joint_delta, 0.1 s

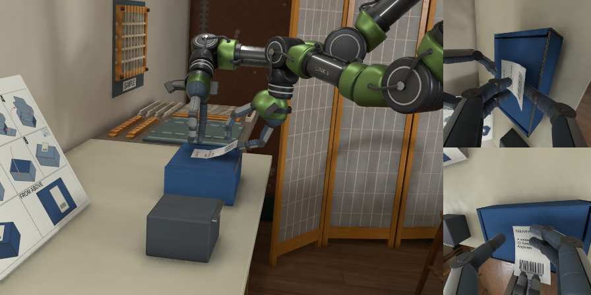R joints 5 36 55 -120 96 -93, 668 -128 926, -1 34 -94, 3 -94 -34, 38, tips 0 -27 145, 12 29 147, -12 27 146. L joints -44 25 76 -3 -98 45, 571 -147 921, 69 2 -72, -72 -2 -69, 19, tips 0 19 146, 12 -17 147, -12 -17 146. Torso joints 688. Base. Camera 446 1099 1209, 12 -96 -24, -99 -14 6

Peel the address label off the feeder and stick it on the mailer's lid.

R500499502501501502499t500500500i500498500m500500501 L504505492500504496499t500500500i500500500m500500500 B500500500
